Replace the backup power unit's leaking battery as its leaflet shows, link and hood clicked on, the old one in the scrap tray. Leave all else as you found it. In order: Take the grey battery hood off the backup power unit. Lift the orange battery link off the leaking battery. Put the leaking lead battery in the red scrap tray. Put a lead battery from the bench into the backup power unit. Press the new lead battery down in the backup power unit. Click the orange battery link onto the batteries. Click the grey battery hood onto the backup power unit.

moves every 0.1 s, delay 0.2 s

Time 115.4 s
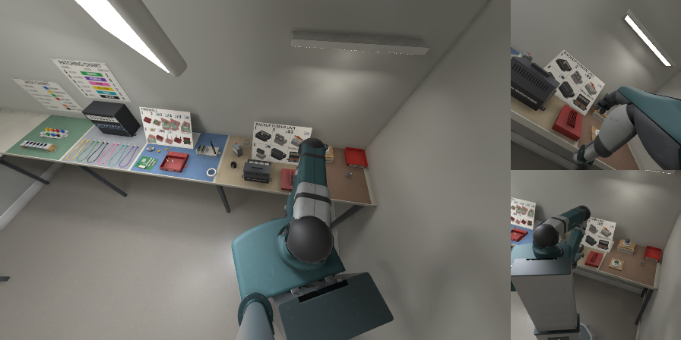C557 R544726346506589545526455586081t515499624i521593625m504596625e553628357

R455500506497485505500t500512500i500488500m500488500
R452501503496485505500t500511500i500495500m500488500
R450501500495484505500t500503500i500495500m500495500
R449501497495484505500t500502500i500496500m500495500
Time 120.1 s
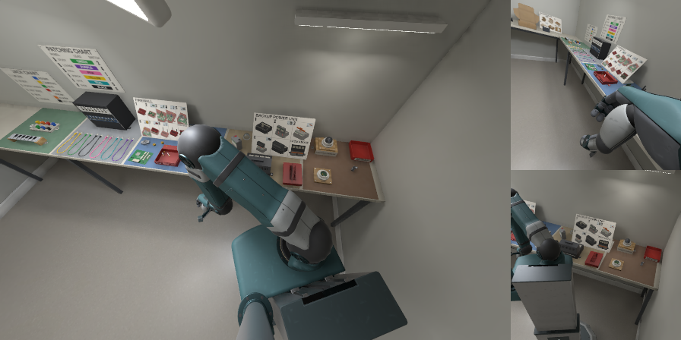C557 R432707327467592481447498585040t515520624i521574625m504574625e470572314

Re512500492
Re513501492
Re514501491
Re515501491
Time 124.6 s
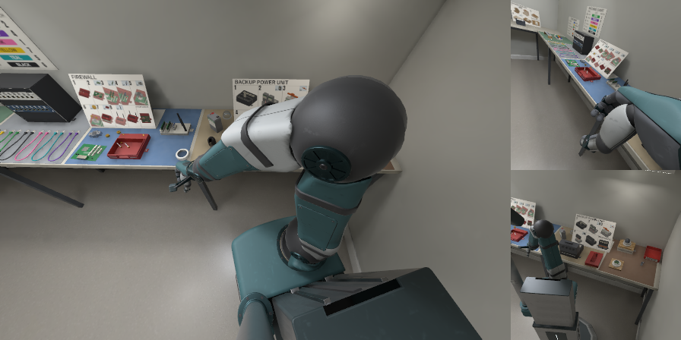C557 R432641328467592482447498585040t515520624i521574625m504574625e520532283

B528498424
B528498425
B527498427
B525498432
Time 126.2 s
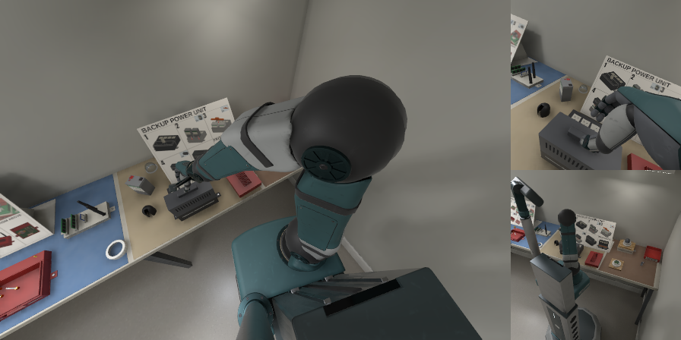C557 R432641327467592482447498585040t515520624i521574625m504574625e520532282

R501522500i500496500m500496500
R501521500t501510498i500495499
R501517500t500504500i500497500m500496500
R500513500t500503500i500497500m500496500
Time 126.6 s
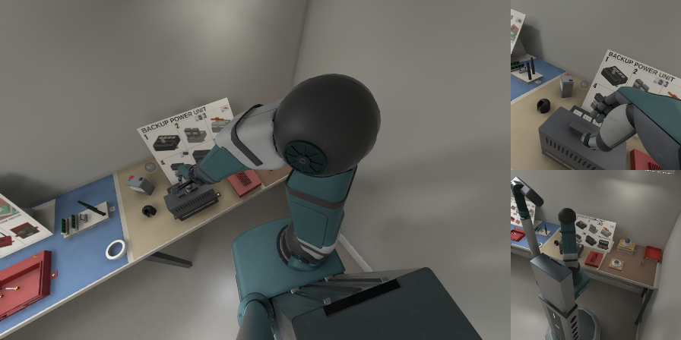C557 R433648327467592480448500585031t515524624i521570625m504570625e516533285

R500507500t500501501i500498501m500496500
Rt500503500i500497500m500496500
Rt500503500i500496500m500496500
Rt500504500i500495500m500496500
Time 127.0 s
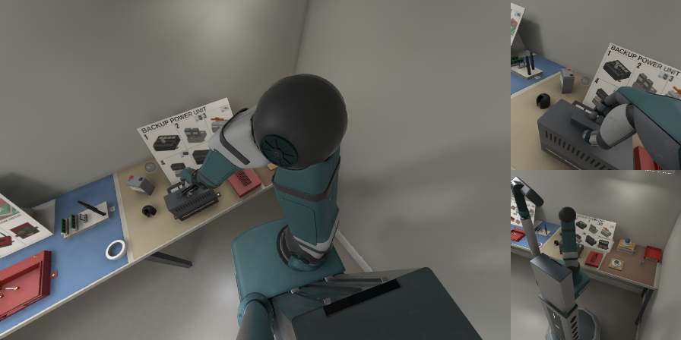C557 R433654327467592480447500585022t515529624i521566625m504565625e511534288

Rm500496500
Rt500504500i500496500m500496500
Rt500508497i500495498m500498499
Rt503528487i499482492m500491495
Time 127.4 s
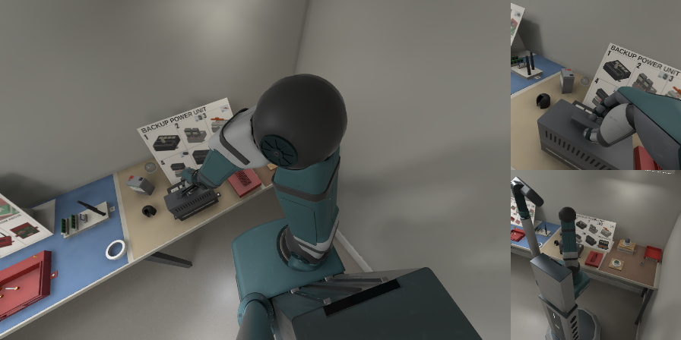C557 R433653327467592480447500585014t515533625i521562626m504561626e511534288

Rt506544474i498471485m501484492
Rt508547469i498467482m501482491
hold
Rt507547469m500482491
hold
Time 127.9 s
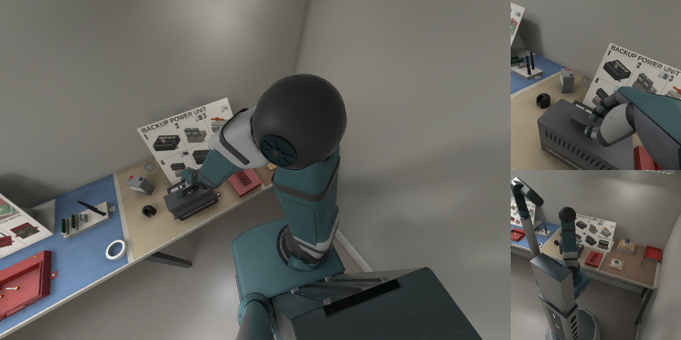C557 R433654327467592480448500585009t516536623i522560625m505560625e511534288

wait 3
R499499500
hold
hold
R499494500
R499489500
R499483500500500500500
R501482499
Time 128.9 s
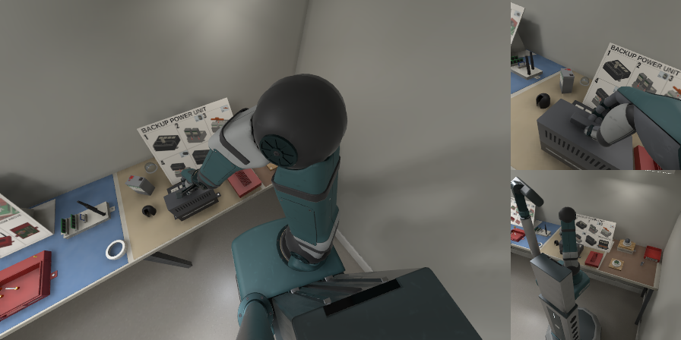C557 R433653327467592480448500585009t516536624i521559625m507560625e513534287

R500483499
R500484499
R501489500
hold
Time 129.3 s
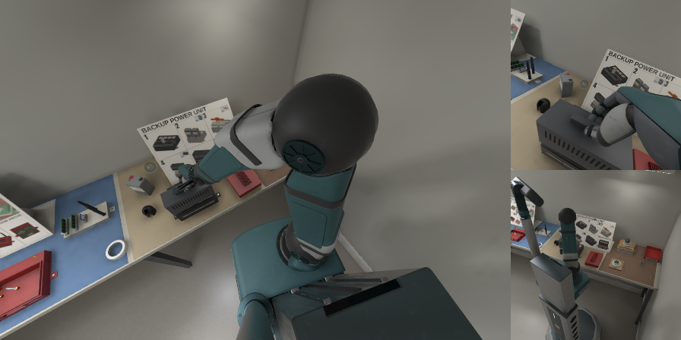C557 R432646327468593480448500585009t516536623i522559625m507560625e517532284

Rt508547468m498482490
hold
hold
hold
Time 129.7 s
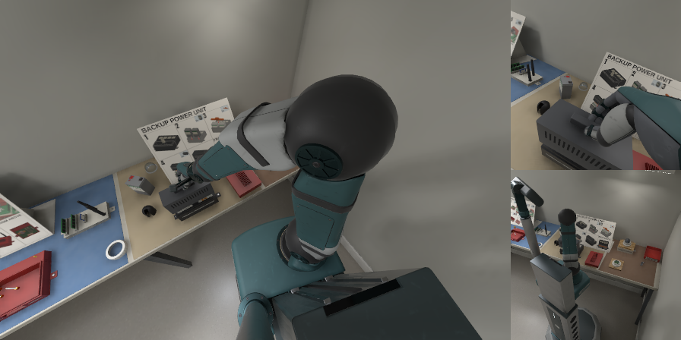C557 R433643327468593480448500585009t516536623i522559625m507560625e519532283

hold
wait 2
R501488500t507542474i498471485m499484492
R500476499t506537480i498475488m499486494
R498472498t505531485i499479491m499489495
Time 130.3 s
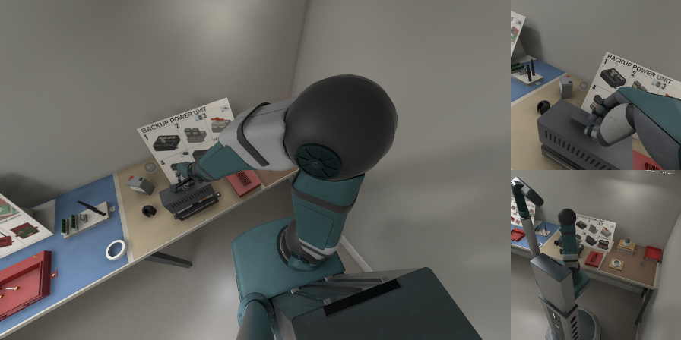C557 R432643327468593480448500585009t516536623i521560625m506560625e519532283

R494475498500499500500t503524490i499484493m499491496
R484484496500497500500t502519493i497488495m499493497
R475492492500495500500t502517494i494491497
R464497489500494501500t502516495m500494498
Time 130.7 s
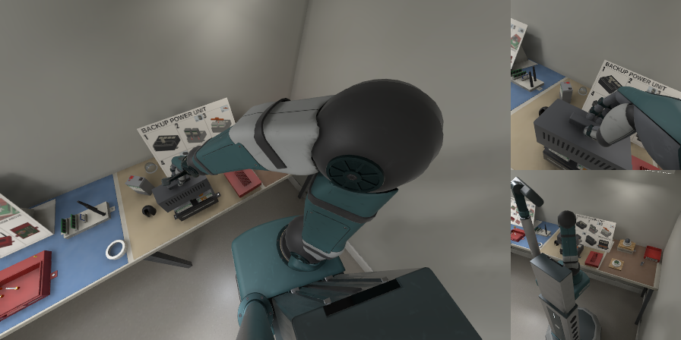C557 R430632327468592480447500584010t517535624i524559625m505561625e525531279

R455499486500493501500t502515495i499490497m500495498
R450499484500493501500t501513495m500496498
R449499483500493501500t501513496i500490497
R449500482500493501500t500512496i499491497
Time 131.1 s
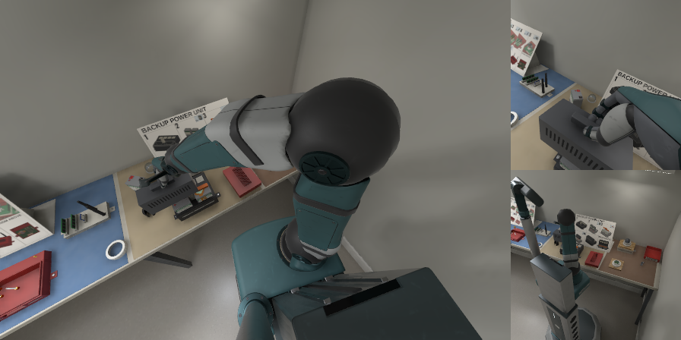C557 R416631323469592477440500580011t517535624i521561625m504560625e517532282

R449500482500494501500m500497498
R449499483500494501500i499492497m500497499
R449500483500495501500
R449500483499495502500
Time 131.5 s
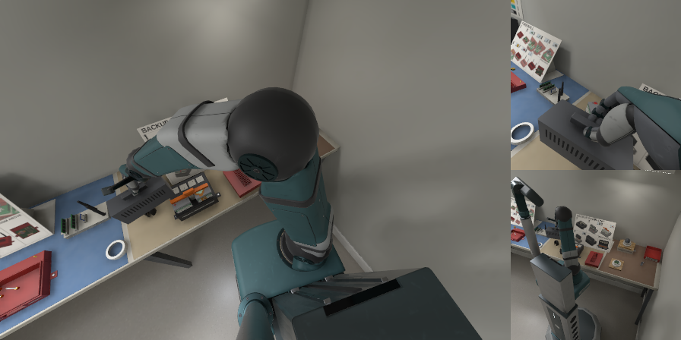C557 R394631315472592474431500573011t517534624i521560625m504560625e502537286

R449499483500495502500t501512496
R449499483500496502500
R450500484499496502500
R454503485500497501500
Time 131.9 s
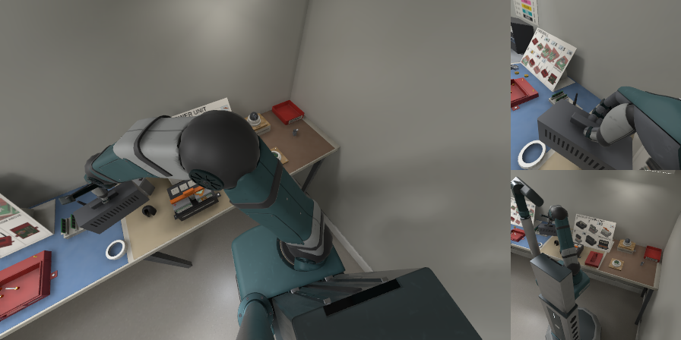C557 R372631308473592471426499567011t516534624i521560625m504560625e487545287

R459508487500497501500
R468516490500498501500
R477524492
R487535496500500501500t500511496
